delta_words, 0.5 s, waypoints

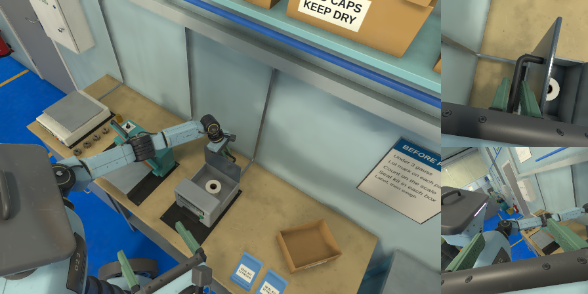R -112 559 175, -58 13 80, 81 21 55, 110. L 69 1104 763, 40 91 -12, -59 15 -80, 20. Camera 2078, 3 81 59, 100 -3 0

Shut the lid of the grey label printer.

L left 4 up 1 near 5 tipaway 0 close 20
